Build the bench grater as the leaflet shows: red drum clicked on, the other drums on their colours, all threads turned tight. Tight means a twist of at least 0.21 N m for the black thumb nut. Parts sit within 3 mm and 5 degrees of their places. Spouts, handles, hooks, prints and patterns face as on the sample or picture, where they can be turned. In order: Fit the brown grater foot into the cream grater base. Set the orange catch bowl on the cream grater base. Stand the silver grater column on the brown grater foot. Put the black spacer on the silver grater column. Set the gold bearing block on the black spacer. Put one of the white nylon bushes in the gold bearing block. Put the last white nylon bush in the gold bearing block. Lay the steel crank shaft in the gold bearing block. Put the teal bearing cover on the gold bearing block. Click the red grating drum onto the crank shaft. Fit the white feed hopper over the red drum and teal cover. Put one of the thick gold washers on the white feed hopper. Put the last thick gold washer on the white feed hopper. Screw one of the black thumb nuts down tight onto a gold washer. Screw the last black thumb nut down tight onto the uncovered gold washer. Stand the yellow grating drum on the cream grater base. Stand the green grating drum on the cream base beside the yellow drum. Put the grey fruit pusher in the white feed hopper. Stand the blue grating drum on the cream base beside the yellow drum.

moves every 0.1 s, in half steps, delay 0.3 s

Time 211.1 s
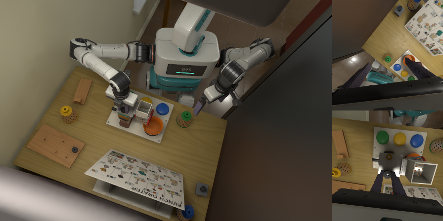C565 R480743357500600500589500454028e431699409 L574705350500600500414500448128e625663399

R503500500500604500510e504486509
R503500500500604500500
R503500500500596497500
R500500500500466500500
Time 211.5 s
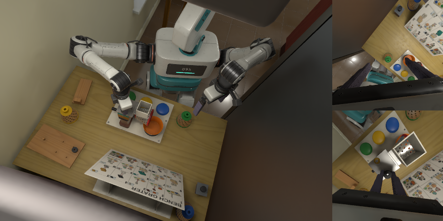C565 R480743357500600499531500405028e431697410 L574705350500600500414500448128e625663399

hold
hold
hold
hold
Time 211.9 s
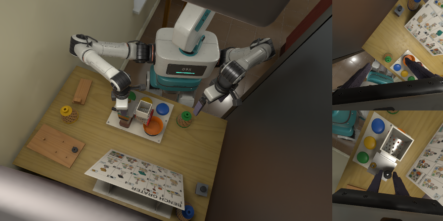C565 R481743357499600499515499401038e432696411 L574705350500600500414500448128e625663399

R500500500500456500500e500500500
R500500500500410500500
R500500500500396500500
R500500500500396500500
